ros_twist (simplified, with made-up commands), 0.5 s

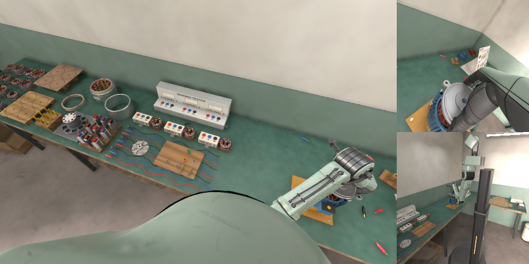R 519 -424 237, 6 2 -100, 28 -96 0, 113, tips 19 -6 149, 27 126 149, 5 127 149, -16 119 146. Base. Head 19 54. Camera 99 23 923, 55 19 -81, 33 -94 0

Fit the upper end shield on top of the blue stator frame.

twist: {linear: {x: 0.001, y: -0.001, z: -0.072}, angular: {x: 0.00, y: -0.02, z: -0.01}}
gripper: {position: 0.098}
thumb: {thumb_x: 0.000, thumb_y: 0.000, thumb_z: 0.000}
index: {index_x: 0.000, index_y: 0.000, index_z: 0.000}
middle: {middle_x: 0.000, middle_y: 0.000, middle_z: 0.000}
ring: {ring_x: 0.000, ring_y: 0.000, ring_z: 0.000}
cmd_vel: {linear: {x: 0.000, y: 0.000}, angular: {z: 0.000}}
head: {pan: 0.00, tilt: 0.00}
